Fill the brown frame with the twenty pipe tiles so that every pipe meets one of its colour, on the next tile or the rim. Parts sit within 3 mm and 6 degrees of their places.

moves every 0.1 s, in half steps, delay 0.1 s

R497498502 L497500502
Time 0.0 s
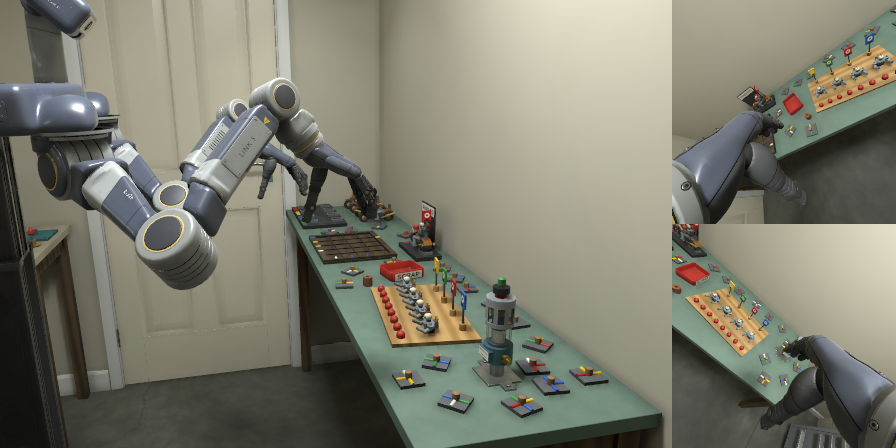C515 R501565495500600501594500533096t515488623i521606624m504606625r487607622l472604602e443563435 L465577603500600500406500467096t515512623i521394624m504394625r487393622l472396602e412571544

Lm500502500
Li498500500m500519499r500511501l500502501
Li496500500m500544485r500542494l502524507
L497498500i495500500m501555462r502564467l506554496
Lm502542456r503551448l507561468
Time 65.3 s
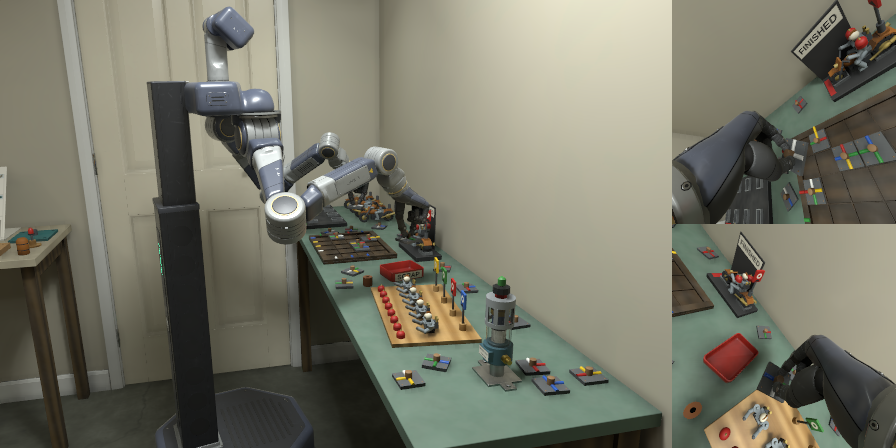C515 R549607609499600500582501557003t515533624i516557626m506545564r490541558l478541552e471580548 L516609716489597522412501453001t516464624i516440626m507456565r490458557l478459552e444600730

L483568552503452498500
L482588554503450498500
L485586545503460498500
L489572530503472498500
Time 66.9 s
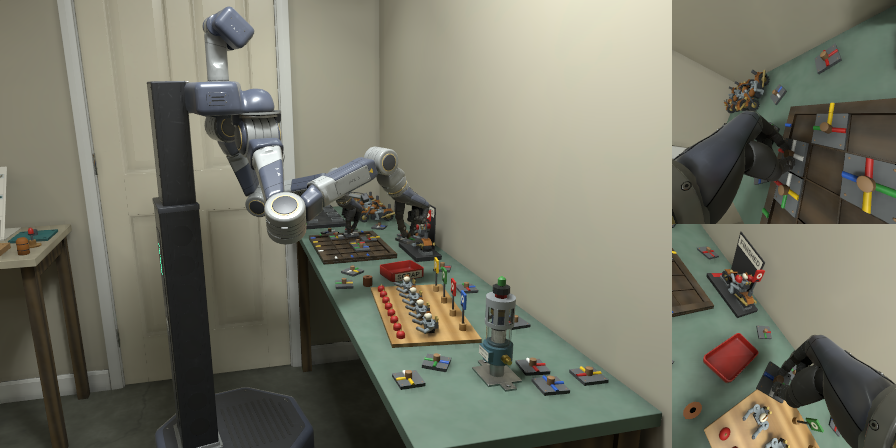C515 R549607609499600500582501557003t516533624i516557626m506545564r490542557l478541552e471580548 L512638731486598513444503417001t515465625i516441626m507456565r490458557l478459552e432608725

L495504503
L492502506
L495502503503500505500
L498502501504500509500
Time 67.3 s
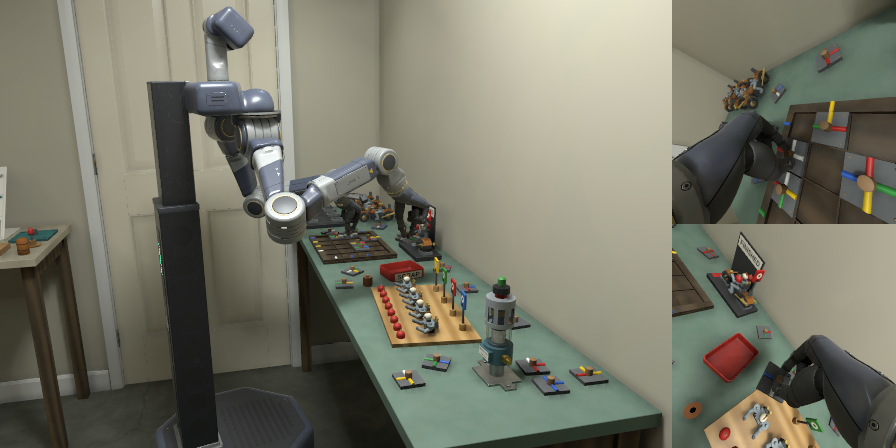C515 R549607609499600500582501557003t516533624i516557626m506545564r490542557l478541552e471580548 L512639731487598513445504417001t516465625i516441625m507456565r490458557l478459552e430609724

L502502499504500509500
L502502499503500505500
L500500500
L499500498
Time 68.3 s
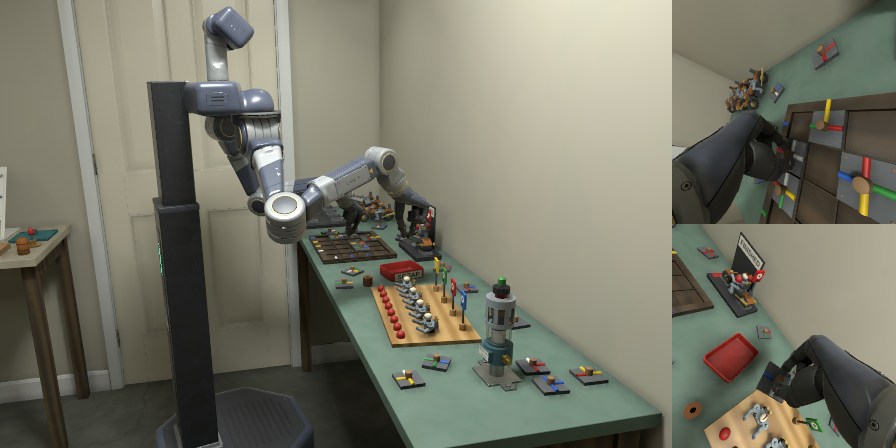C515 R549607609499600500582501557003t516533624i516557626m506545564r490542557l478541552e471580548 L512639731481597516445503417002t515465625i516441626m507456565r490458557l478459552e434607725

Lt500502500i500499500
Rt500508498 L496496501t500503500i500497500
Lt500504500i500496500
R496498505 L498494501t500508500i499492500m500500502r500500502l500500502
R494498519500502500500 L498484501t500509500i499491500m500499504l500500503
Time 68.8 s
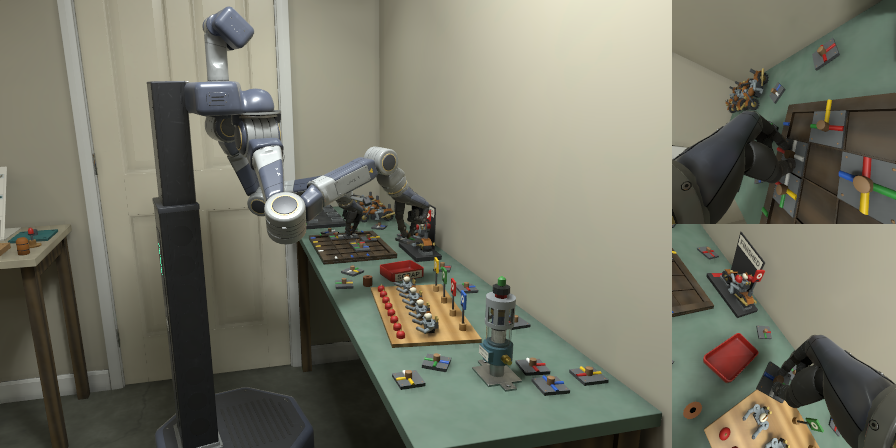C515 R549607609499600500582501557003t515533624i516557626m506545564r490542557l478541552e471580548 L512639731482597516445504417006t515468625i516438626m507456565r490458557l478459552e433607725

R491500539500504500500 L497474502m500500504r500502506l500500503
R484502560500506500500 L490468507m499500504l501502505
R481504580500508500500 L480462517499496498500r500500503l501502503
R477508602499510498500e557510538 L460456531498492497500m500500502r500500502l501501503
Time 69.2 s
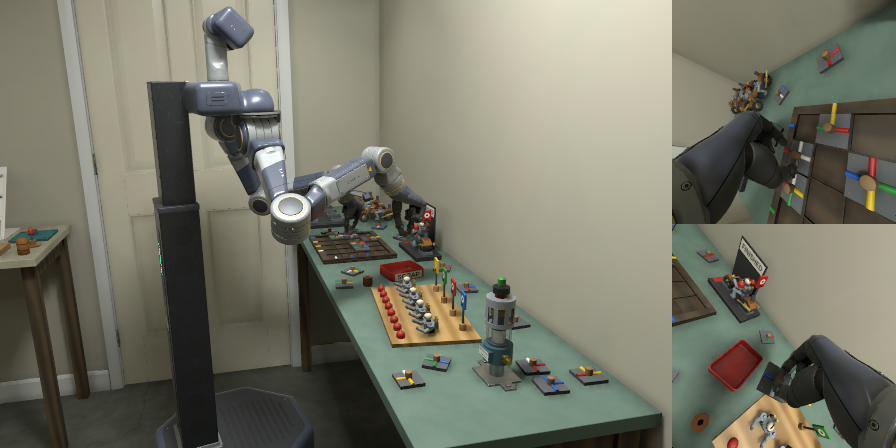C515 R548607617499600500584501554003t515533624i516557626m506545564r490542557l478541552e475582550 L512634731482597516445504417019t515477625i515429626m507456569r490460562l478459556e434606726

R474512619499510498500e570512554 L442456546497490495500m500500502r500500502
R471512626502512499500e574516570 L423472561495486496500m500500502
R472514627502512499500e573514583 L407492573494484495500m500500502r500500502l500500501
R471518626500512500500e571512594 L402500577495482493500m500500502
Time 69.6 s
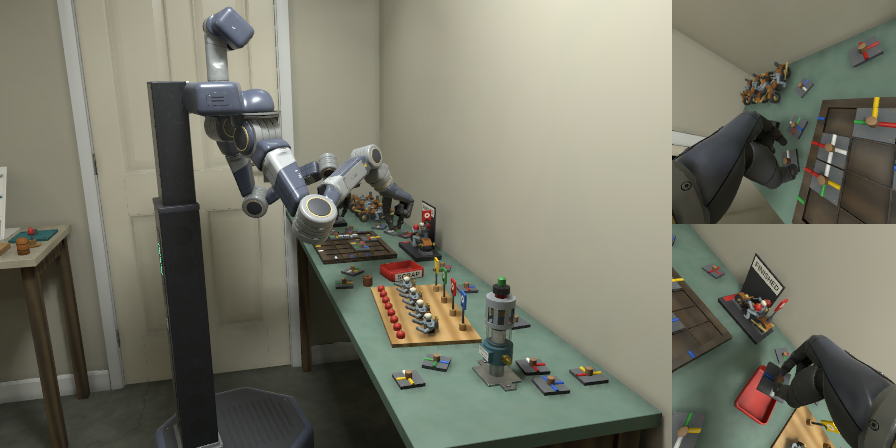C515 R543610641499600500588501548003t515533624i516557626m506545564r490542557l478541552e489585562 L500626741484598512451503413020t515477625i515428626m506456572r490460565l479461559e426609726

R471520626500512500500e566508603 L401500575497482492500
R473522624502512499500e556504610 L401500575497482492500
R471522626502512499500e546502617 L401498575497482492500m500500501
R471524626502512499500e535498622 L403498574497482492500
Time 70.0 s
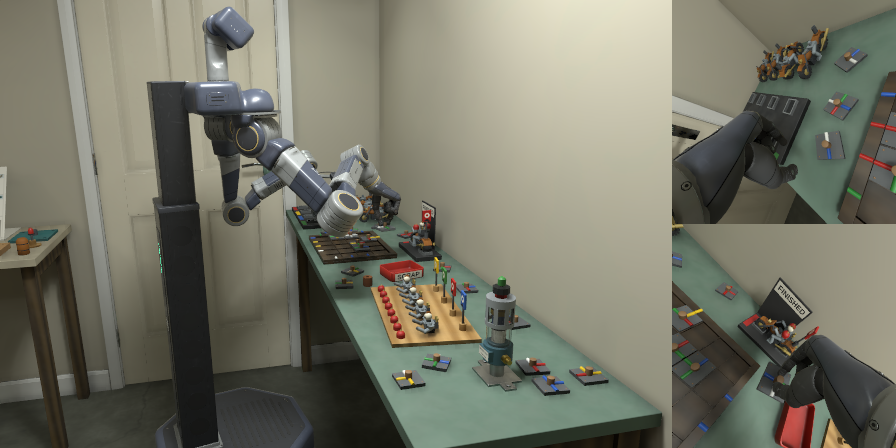C515 R538614669499600500592501539003t515533624i516557626m506545564r490542557l478541552e503586584 L479626758488599506464502407020t515477625i515428626m506456573r490459566l479461560e409614713

R472526627502512499500e525492625 L404500575497482492500
R471528626502512499500e511486627 L404500575497482492500
R471528626502512499500e500482628 L404500573497482492500
R471528626502512499500e488478629 L415502563497486492500
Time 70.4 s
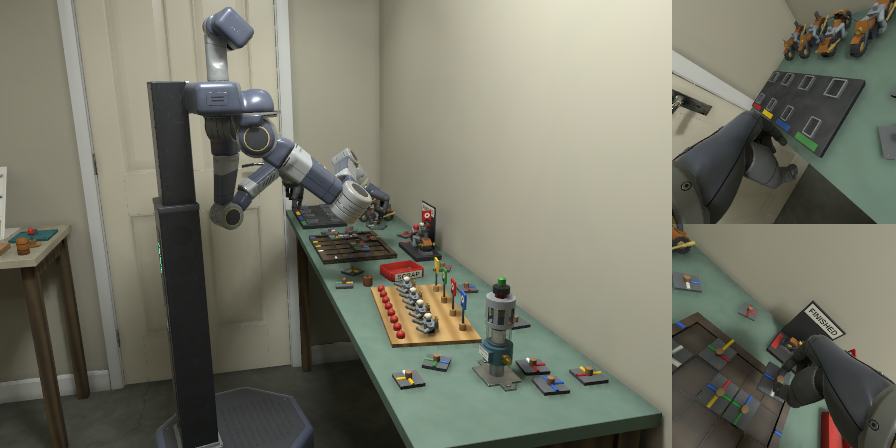C515 R532621698499600500595501530003t515533624i516557626m506545564r490542557l478541552e509585612 L458626775494600502477500403020t515477625i515428626m506456574r490459566l479461560e405615703

R473528622502510499500e476476625 L430504550500488493500
R477532607502508499500e467476609 L448508537499490496500
R481538587502508499500e461480591 L464510525499494498500
R487540561502506499500 L482506513502496499500
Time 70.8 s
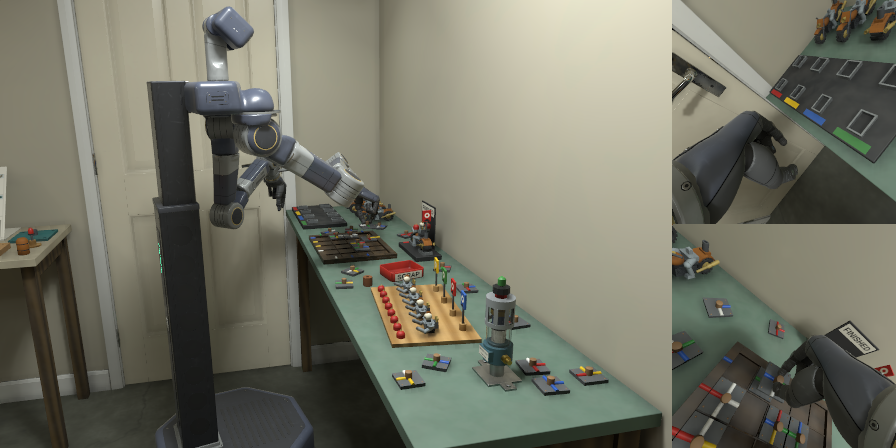C515 R527628724499600500598501522003t515533624i516557626m506545564r490542557l478541552e504580639 L442627787499600499487499401020t515477625i515428626m506456574r490459566l479461560e406615702

R491536536503504500500
R497520517 L499498496
R500506503
hold
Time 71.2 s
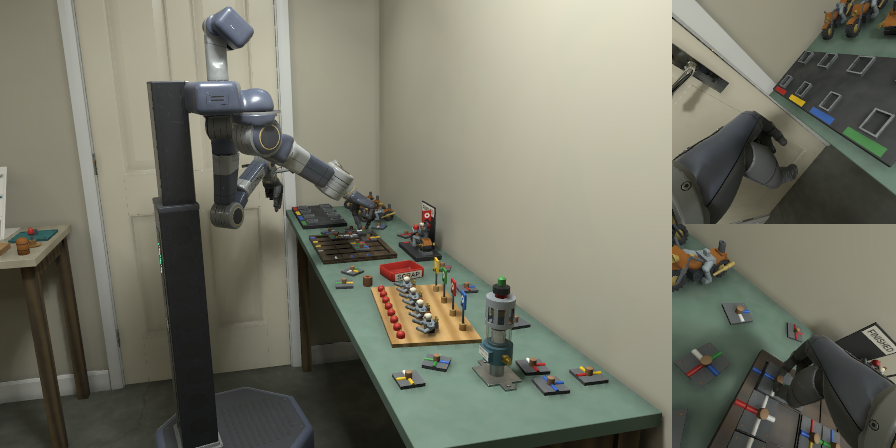C515 R525636734499600500598501518003t515533624i516557626m506545564r490542557l478541552e498578649 L440628789500600500488500401020t515477625i515428626m506456574r490459566l479461560e406615702

hold
hold
hold
R499498496
R501500494 L500498497
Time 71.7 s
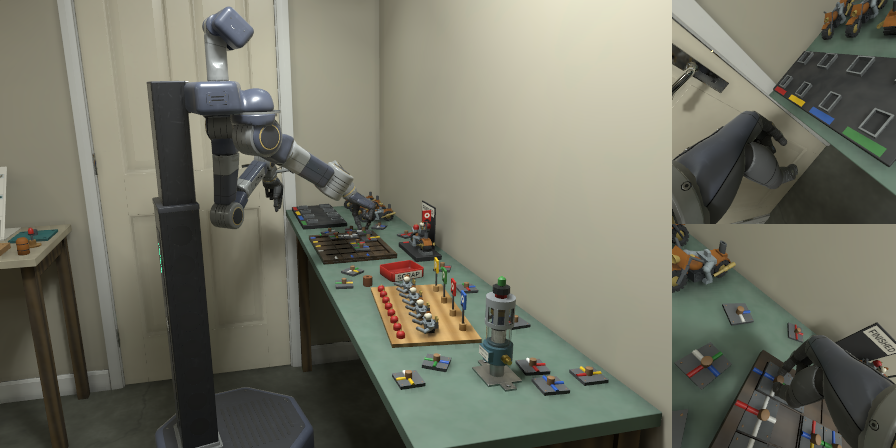C515 R525636734499600501598501518003t515533624i516557626m506545564r490542557l478541552e498578649 L440628789500600500488500401020t515477625i515428626m506456574r490459566l479461560e406615702

hold
R500498497
hold
hold
R501504502493498505500
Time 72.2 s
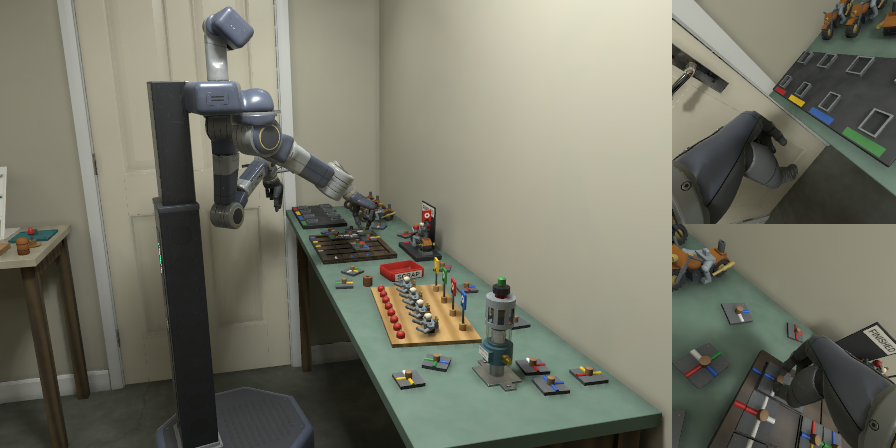C515 R525636734499600501598501518003t515533624i516557626m506545564r490542557l478541552e498578649 L440628789500600500488500401020t515477625i515428626m506456574r490459566l479461560e406615702

R505510504489498508500
R504510502492498506500
R500508500
R500502500
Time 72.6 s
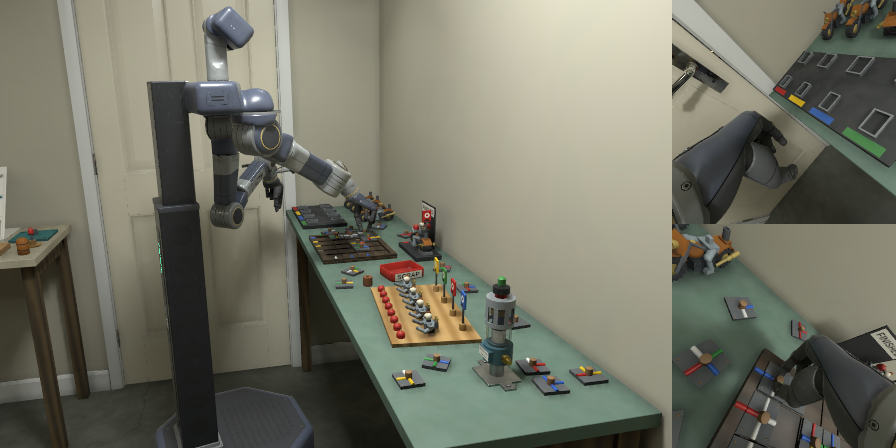C515 R526638734495600495598506520003t515533624i516557626m506545564r490542557l478541552e497576653 L440628789500600500488500401020t515477625i515428626m506456574r490459566l479461560e406615702

R503500500
R503500500505500497500
R499502498508500494500i501494498
R497502495508500494500
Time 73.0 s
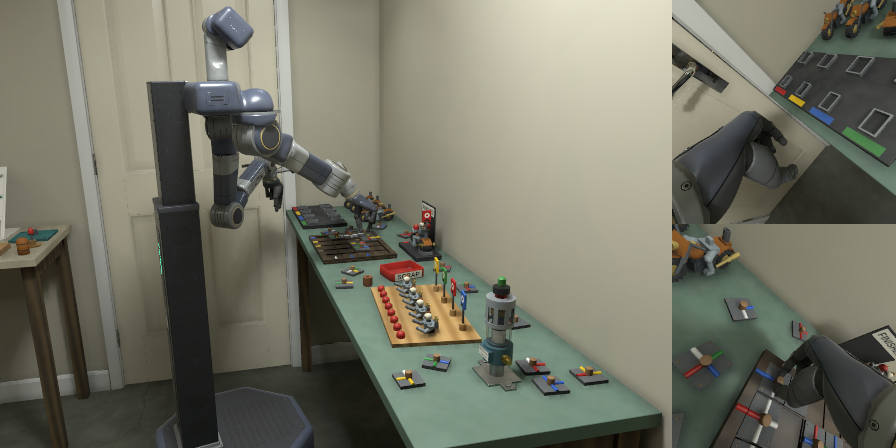C515 R526639735497600497598504520004t515532625i516556625m506545564r490542557l478541552e496577653 L440628788500600500488500401020t515477625i515428626m506456574r490459566l479461560e406615702

R497502492508500497500
hold
hold
R498498497t501507498i501495498
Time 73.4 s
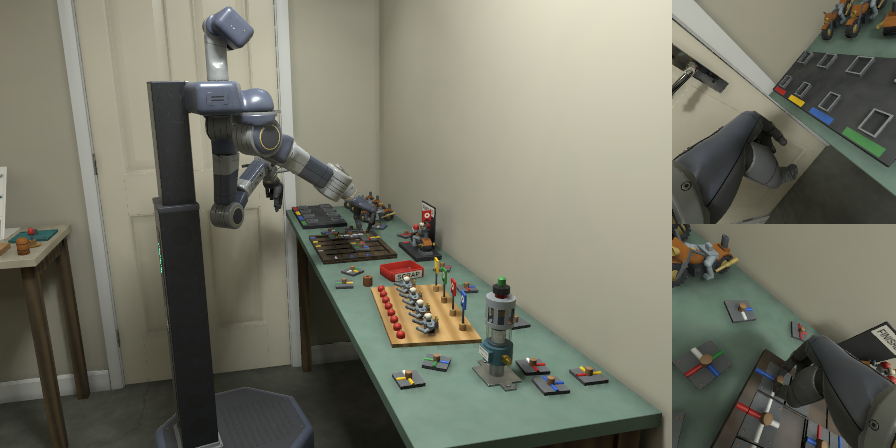C515 R526639734499600501598501520004t515532624i516557626m506545564r490542557l478541552e497579649 L440628789500600500488500401020t515477625i515428626m506456574r490459566l479461560e406615702

Rt500502500i500498500
Rt500499500i500501500
R499496496t500497500i500502500
R499494496t500496500i500503500
R499492498t500496500i499504500
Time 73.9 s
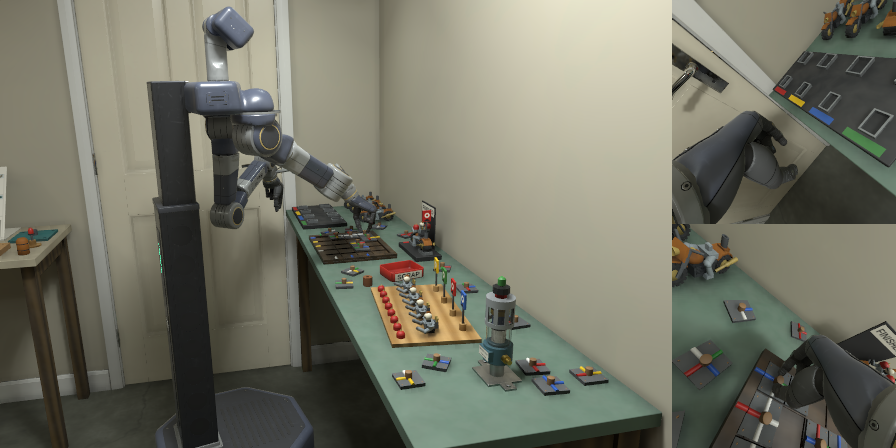C515 R525639734498600501598501520006t515531625i516558626m506545564r490542557l478541552e497579649 L440628789500600500488500401020t515477625i515428626m506456574r490459566l479461560e406615702

R499484498t500491500i499512500m500501503r500498503l500498502
R499476496t500494500m500501504r500498506l501497503 L502498496
R505474479500504500500m500499506l500499505 L515492490500504500500
R511476463500508500500m500500504l500500504 L532486482500508500500
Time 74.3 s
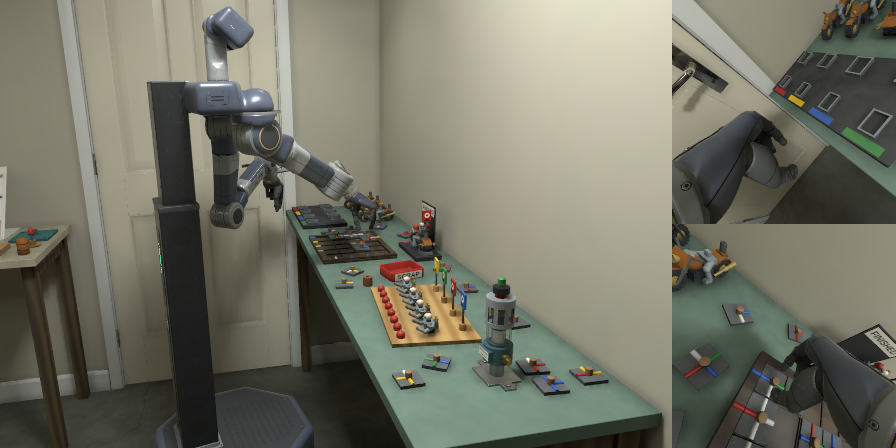C515 R526635734499600501598501520020t514523625i515569626m506545567r490540561l479539555e498578649 L441628788500600500488500401020t515477625i515428626m506456574r490459566l479461560e406615702

R518478443502512499500r500500502e528506456 L551486476500510500500
R525480424502514499500m500500502r500500502l501500502 L570490470500514500500
R530484400500518500500m500500502r500500502 L590494461500518500500
R535486387497520500500r500500502 L605496455500522500500
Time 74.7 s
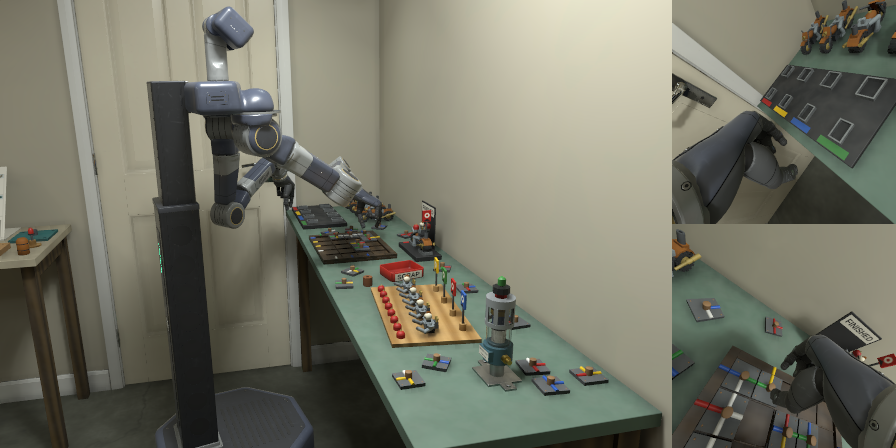C515 R530630720499600502600500510021t514522625i515571626m506545571r490540564l479539559e504580639 L454626783499600500479500402020t515477625i515428626m506456574r490459566l479461560e406615705

R536490381499522498500m500500502l500500501e516524412 L610498454500524500500
R538492380500522500500e510520410 L611498453499524498500
R539494382500520500500e501520411 L610498451499522498500
R540494383497520500500m500499501e494518416 L609498453500522497500
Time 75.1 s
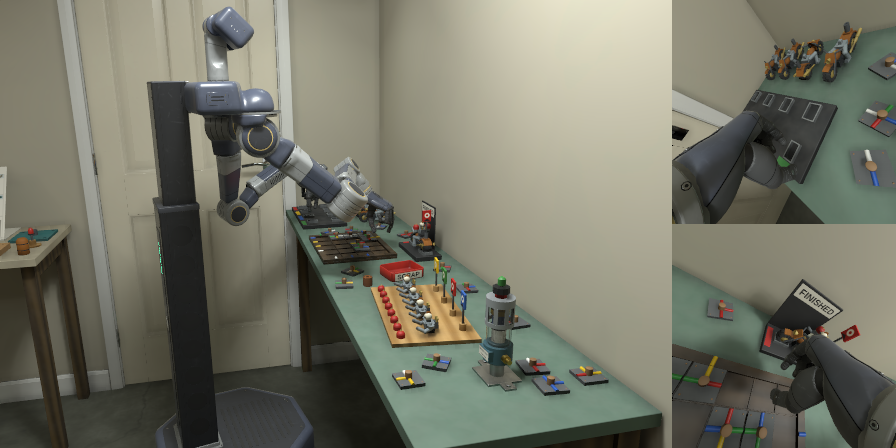C515 R539628694500600502600500493021t514522625i515571626m506544573r490540566l479539560e507586619 L479626772499600499462499408020t515477625i515428626m506456574r490459566l479461560e408614715

R542496387497520500500e489516422 L610498454500524497500
R544494393500520500500e487512426 L611498453499524498500
R550494394498520501500e486506432 L611498453500524500500
R554496393498520501500e486502439 L610498454502522499500
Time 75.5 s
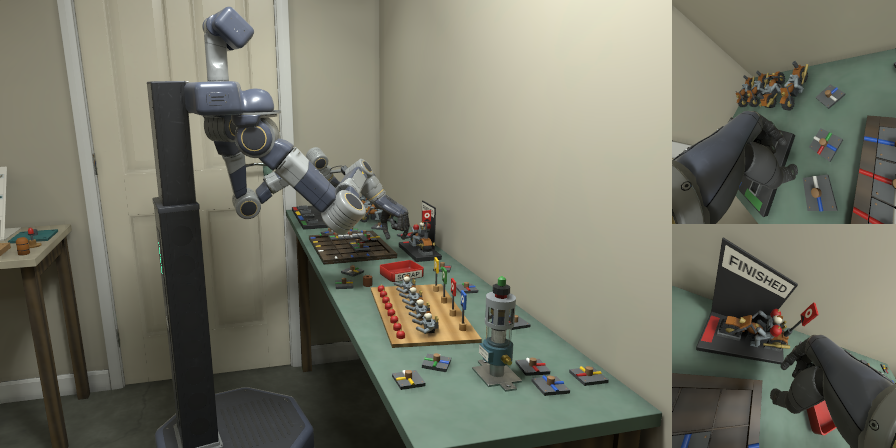C515 R549627669501600502598500478020t514522625i515571626m506544574r490540566l479539560e504590600 L504626762499600500446499416020t515477625i515428626m506456574r490459566l479461560e418610727

R560496394498518501500e487498443 L609498453500522497500
R561496396498518501500e489496449 L609498453499524498500
R563496394499520498500e489492454 L608498455499524498500
R563498394499520498500e493490459 L608498455499522498500
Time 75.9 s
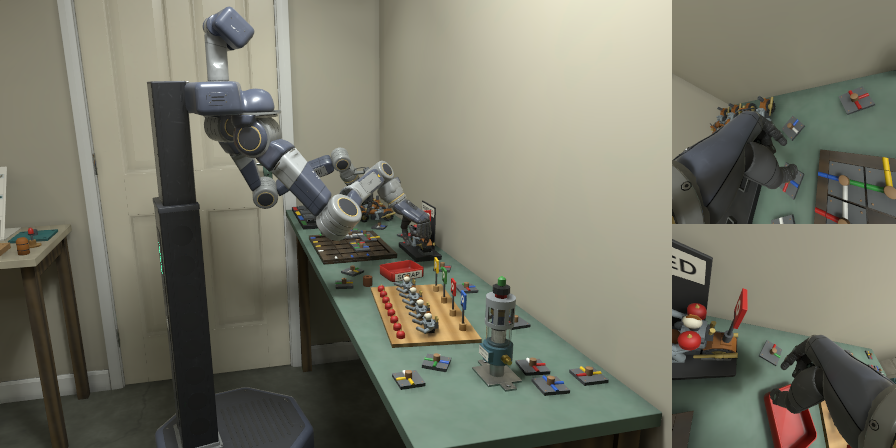C515 R562627645500600501593501464020t514522625i515571626m506544574r490540566l479539560e501590587 L528626752499600500432499427020t515477625i515428626m506456574r490459566l479461560e434602735

R562500397500518500500e495488465 L610498454499522498500
R562502397500518500500e496488471 L608500455500524497500
R559510400500518500500e499488478 L594508463500520497500
R553516406499518498500e501488484 L574520470499516498500
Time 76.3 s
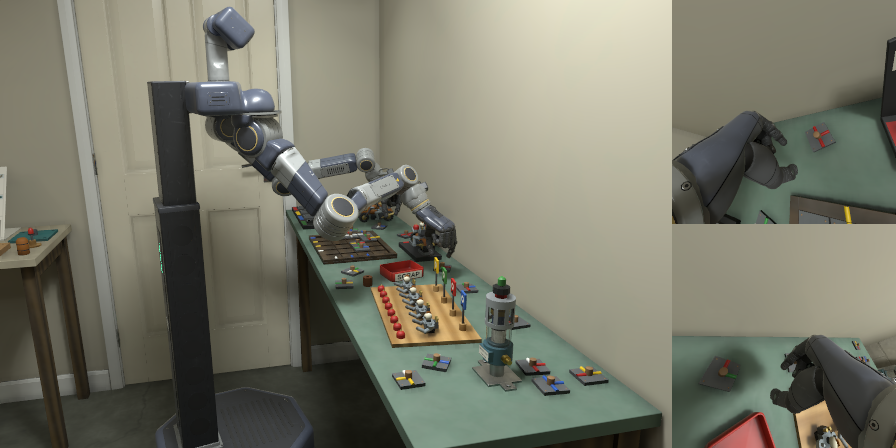C515 R576628622500600501587501451020t514522625i515571626m506544574r490540566l479539560e499588578 L553626741499600500420499440020t515477625i515428626m506456574r490459566l479461560e453591735

R547518418499516498500e505488489 L551530479499512498500
R539518431499514498500 L531534488500508497500
R529514448499510498500 L512522496
R521508463499508498500 L501506502
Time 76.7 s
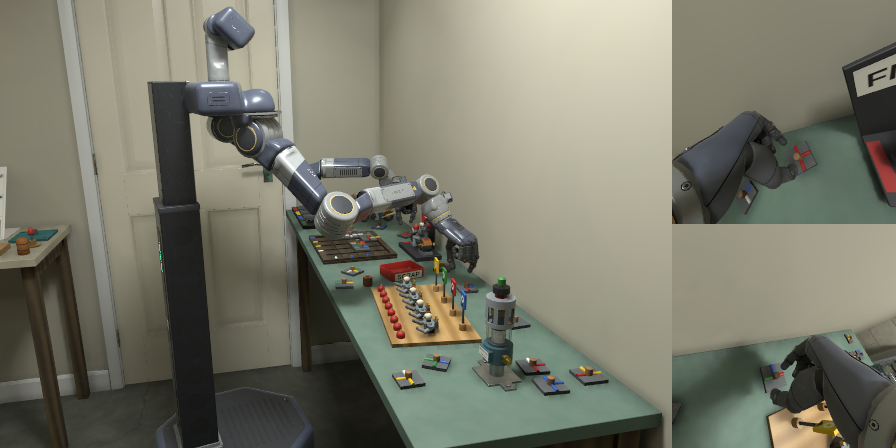C515 R587632604500600500581501441020t514522625i515571626m506544574r490540566l479539560e499586575 L563633737499600500416499446020t515477625i515428626m506456574r490459566l479461560e462584731

R509504481 L496498505499500498500
hold
L496500501
hold
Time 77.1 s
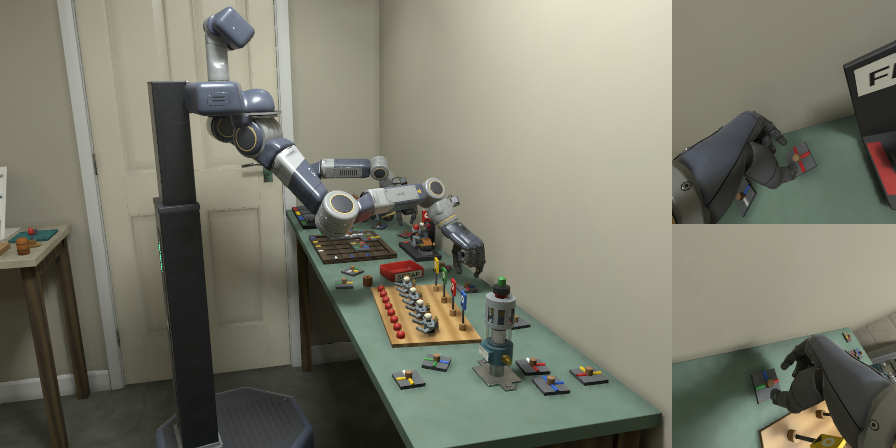C515 R589633601500600500579500439020t514522625i515571626m506544574r490540566l479539560e500585575 L564633737500600500416500446020t515477625i515428626m506456574r490459566l479461560e462584730

hold
hold
R495498503 L497498502
hold
hold
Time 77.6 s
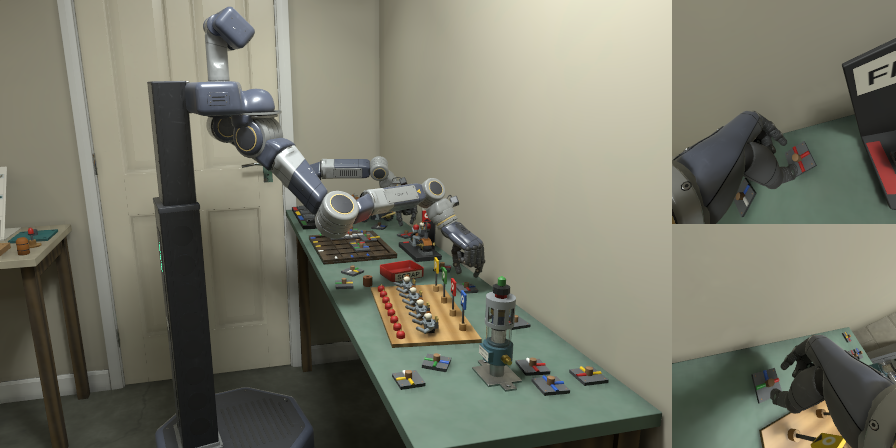C515 R589633601500600500579500439020t514522625i515571626m506544574r490540566l479539560e499585575 L564633737500600500416500446020t515477625i515428626m506456574r490459566l479461560e462584730

L497498502
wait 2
R497514502t501506500i500493500 L496516501t500494500i500507500
R495528503 L494532502
R496532501t500506500i500493500 L494534502t500494500i500507500
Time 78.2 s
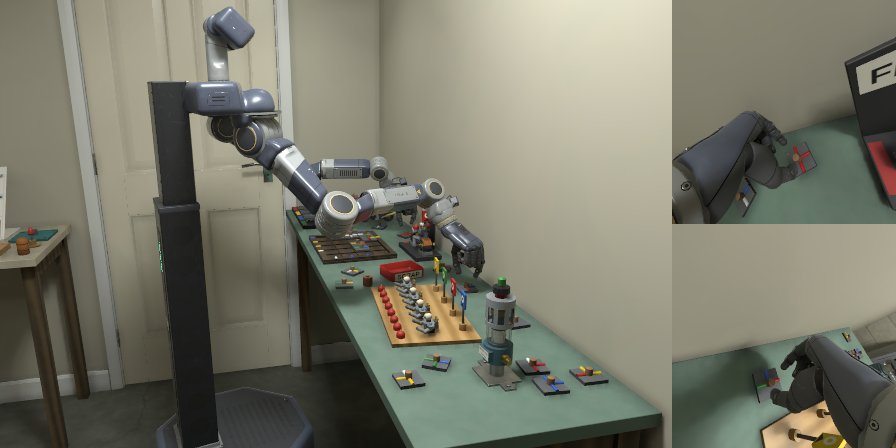C515 R589635601500600500579500439019t515523625i515570626m506543574r490540566l479539560e499586576 L563634738500600500416500446018t515476625i515429626m506456574r490459566l479461560e462585730

R497526500t500505500i501493500 L496526501t500495500i501507500
R497516502t500505500i501493500 L497516500t500495500i501507500
R497506502t500505500i501493500 L497508500t500495500i501507500
Rt500505500i501493500 Lt500495500i501507500
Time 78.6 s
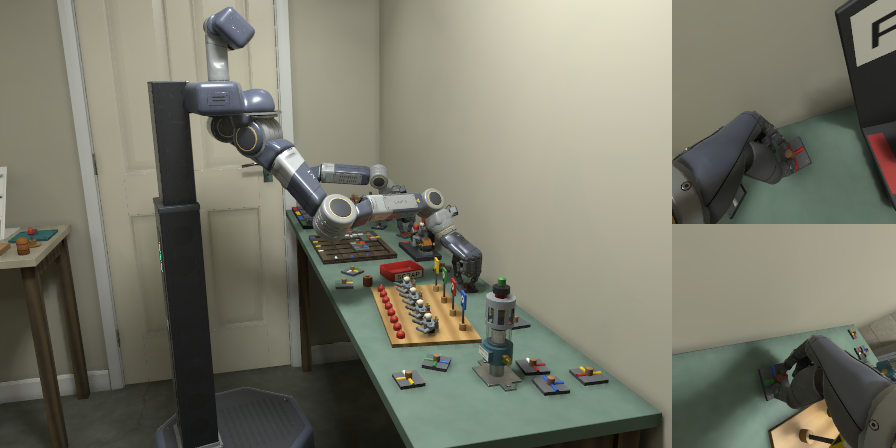C515 R588641601500600500579500439006t515531625i516561626m506543574r490540566l479539560e498588577 L563641738500600500416499446006t515469625i516439626m506456574r490459566l479461560e462586729

Rt500501499i500497499 Lt500498499i500503499
Rt500505498i500493497m500500499r500500499l500500499 Lt501494498i501507497m500500499r500500499l500500499
Rt501508497i501491496m500500497r500500497l501500497 Lt501492497i501508496m500500497r500500497l500500497
R498490501i501492497 L498490501t501491497i502509497
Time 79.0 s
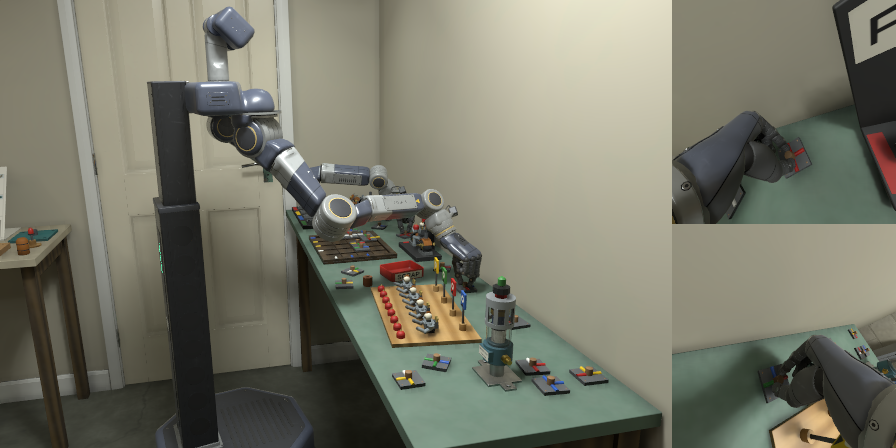C515 R588641601500600500579500439004t515532625i516557626m506543574r490540566l479539560e498588577 L563641738500600500416500446003t515467625i516442626m506456574r490459566l479461559e462586729

R497478500t501509498m500500497r500500497 L497480502t501492498i501508498m500500497r500500497
R497466500t500508498m500500497r500500497l500500497e510484493 L497466502t501493498i501507498m500500497r500500497l501499498
R497462500m500500497 L496462501t500495499i500505499m500500497l501499498
R497474502m500500497r500500497 L497472500m500500497r500499498l500499498
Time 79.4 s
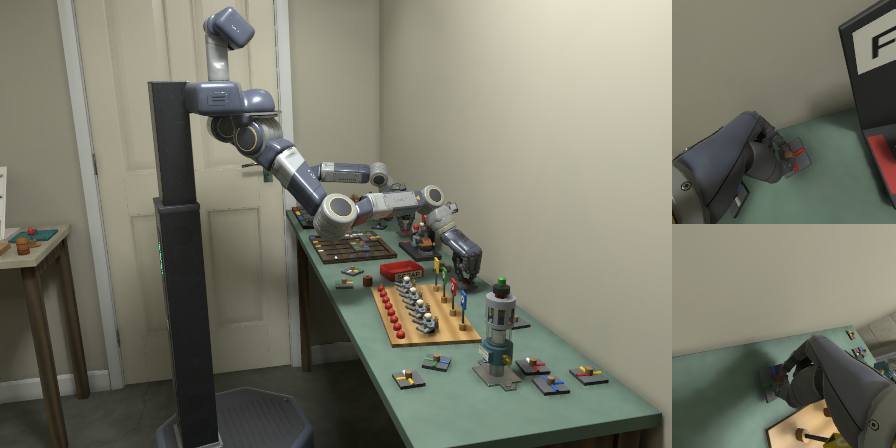C515 R588637601500600500579500439003t515533624i516557626m507544570r490540562l479539556e499587576 L563637738500600500416500446002t515467624i516442626m506456570r490460562l479460556e461585730

Rt501508498m500500497r500501498l500501498
R498496501 Li501506498
Rm500500497r499501499
R497498500
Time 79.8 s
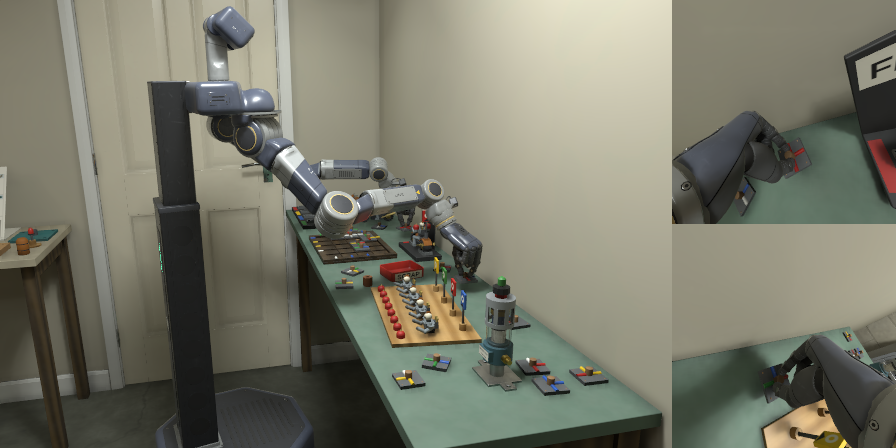C515 R588634602500600500579500439003t515533624i516557626m507544567r491540559l479540553e499585575 L563634738500600500416500446003t515467625i516442626m506456568r491459560l478459555e462585730

Rm500501498r500501499l500501499
hold
R497498500
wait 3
L489488495500512500500
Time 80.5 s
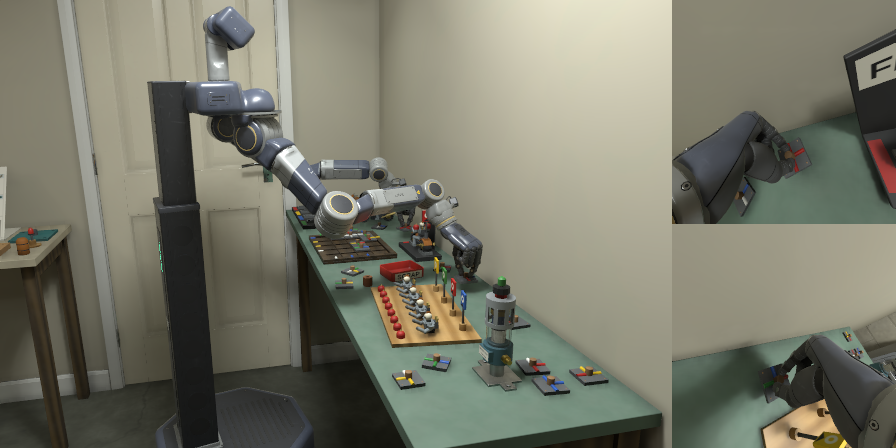C515 R588634601500600500579500439003t515533624i516557626m507545564r490541558l478541552e499586575 L563634737500600500416500446003t515467625i516442626m506456568r491459560l479459554e462585730

L482480488500526500500
L473478480499540498500
L466482473499552498500
L459488466500566500500e462520527
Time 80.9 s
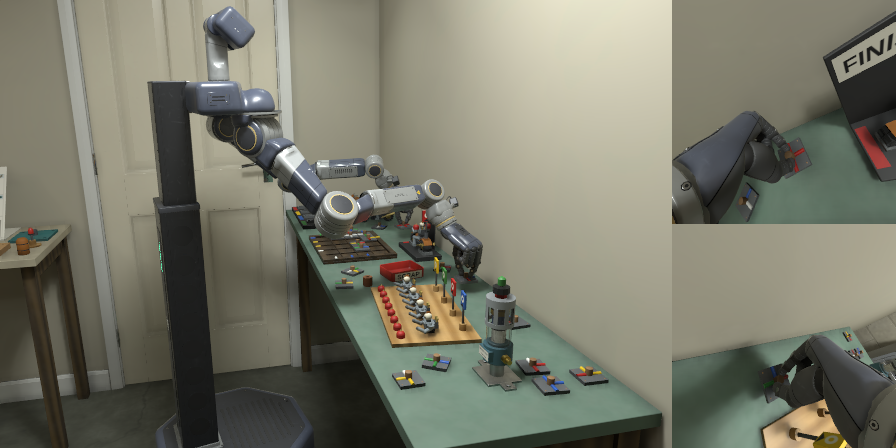C515 R588634601500600500579500439003t515533624i516557626m507545564r490541558l478541552e499586575 L560631735500600500407500462003t515467625i516442626m506456568r491459560l479459554e457588733

L453496457500578500500e465516527
L449498455500582500500t501493498
L449498455500584500500t501492498i501506498
L450500454498584501500i501507498m500500499r499500499l500500499
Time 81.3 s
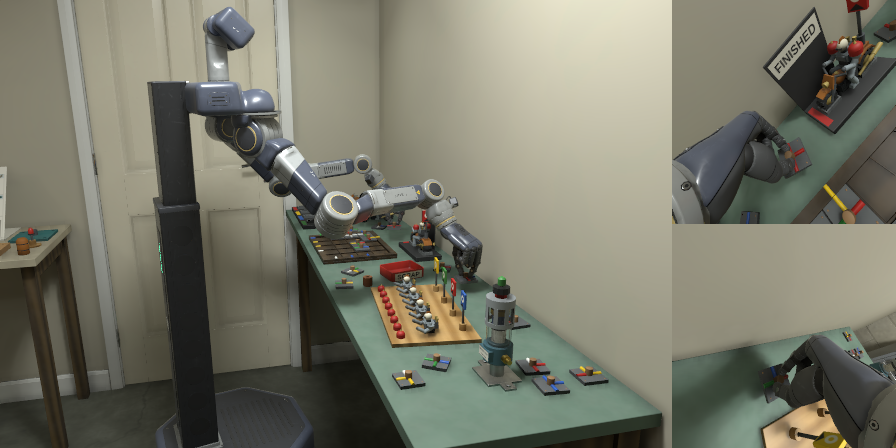C515 R588634601500600500579500439003t515533624i516557626m507545564r490541558l478541552e499586575 L550630726500600500401500517003t515467625i516442626m506456568r491459560l479459554e449593738

L450500454498584501500t501491498i501508498m500500498r499499498
L450498454498584501500l500500498
L452500456498582501500t501492498i501509497m500500498r500499498
L457508460498572501500
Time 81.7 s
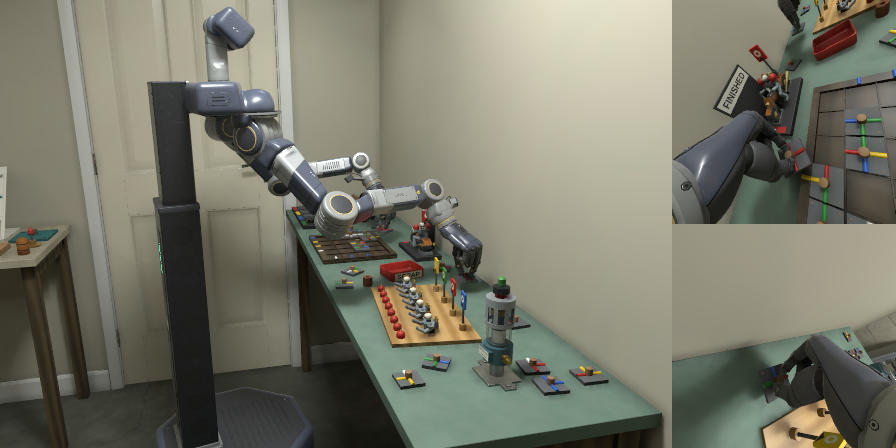C515 R588634601500600500579500439003t515533624i516557626m507545564r490541558l478541552e499586575 L540630716500600500431500573002t515466625i516442626m507456566r490458559l478459553e448592740

L462518468498560501500
L471524476498546501500t501493498i501507498
L481524484500532500500t501495498i501505498m500500501r500500501l501500501
L489516491500516500500m500500502
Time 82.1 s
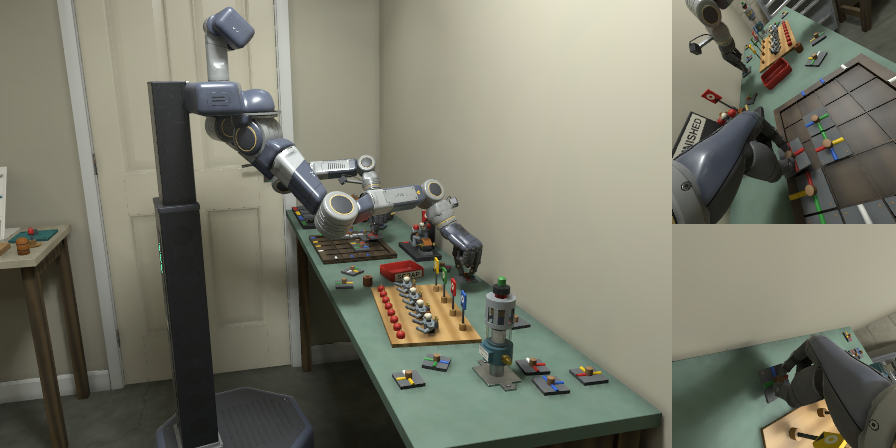C515 R588634601500600500579500439003t515533624i516557626m507545564r490541558l478541552e499586575 L532633708499600499471501596002t515467625i516442626m507456565r490458558l478459552e452589738

Lr500501502l501500502
hold
hold
L496500505500504503500
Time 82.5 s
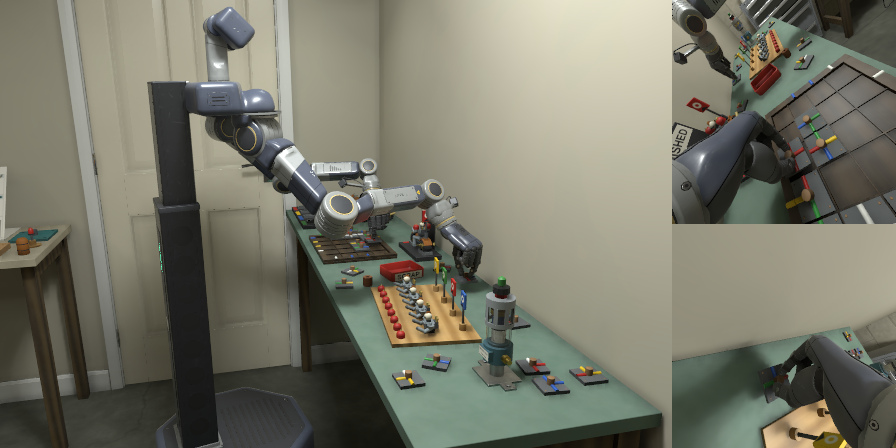C515 R588634601500600500579500439003t515533624i516557626m507545564r490541558l478541552e499586575 L531636707499600499478501598003t515467624i516442626m507456567r490458560l479459554e453589738

L494504509500506503500
L496508505493504505500
L497510502487502506500
L498508501491500504500
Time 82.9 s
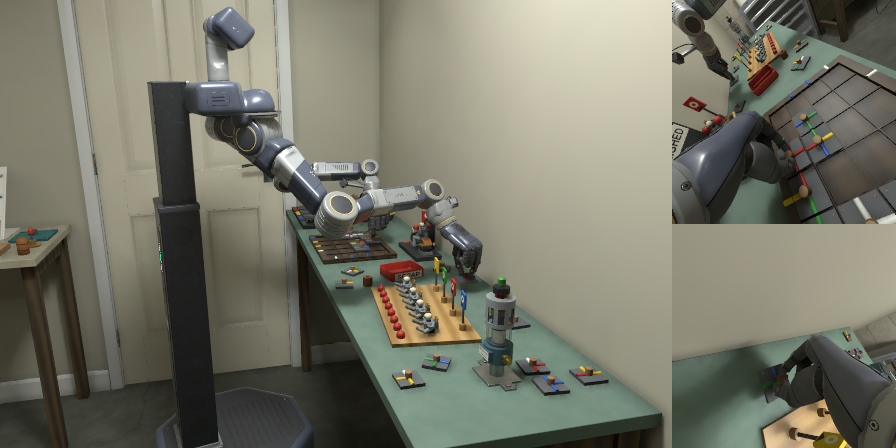C515 R588634601500600500579500439003t515533624i516557626m507545564r490541558l478541552e499586575 L530637708497600497481502598003t515467624i516442626m507456567r490459560l479459554e455588737

L498506501
L500502503
L500502507
L499502506505500497500
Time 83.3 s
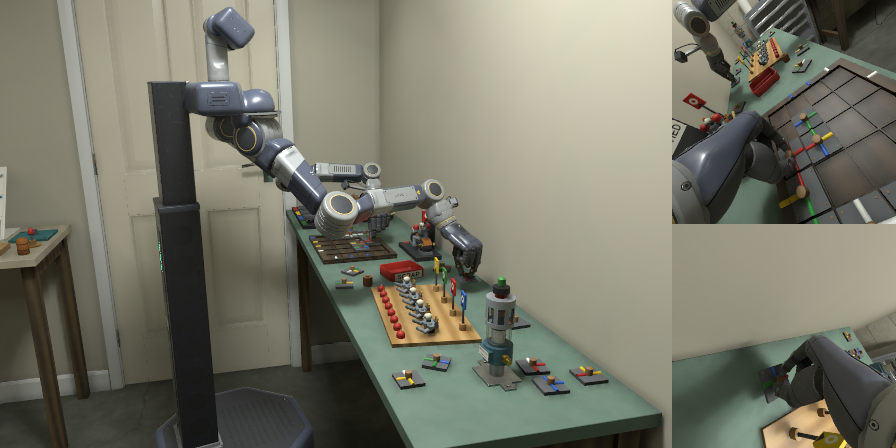C515 R588634601500600500579500439003t515533624i516557626m507545564r490541558l478541552e499586575 L531638708495600493481506598003t516467624i516442626m507456567r490459560l479459554e456587737

Rt502508498i501493498r499501499 L496504501508500494500
L493504497508500494500
L495502496507500495500
L493500497e499498506
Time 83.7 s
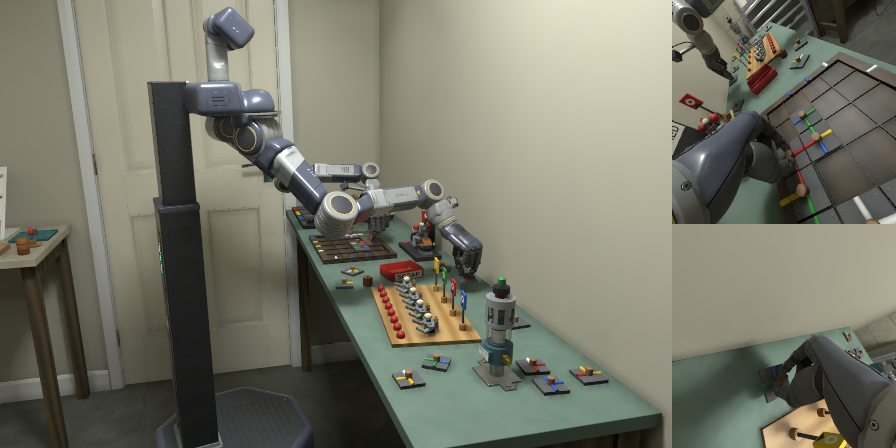C515 R588634601500600500579500439003t515533624i516557626m507545564r490542557l478541552e499586575 L531639708498600498481502598003t516466624i516442626m507456567r490459560l479459554e454589737

L494500499
hold
hold
R494490509500492500500 Lt500496499i500505499m500500501
